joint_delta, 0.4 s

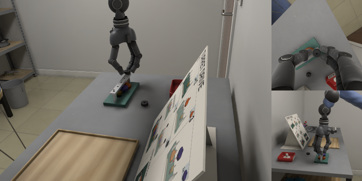R joints 117 10 -111 94 -73 25 142, 759 86 904, 1 -1 -100, 86 51 0, 23, tips 0 -25 176, 15 20 178, -15 22 177. Torso joints 504. Base. Camera 795 -805 1282, -1 88 -48, 100 -4 -8

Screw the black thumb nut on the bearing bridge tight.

R537489444509563532043503t500500500i500504500m500502500 T502 B500500500
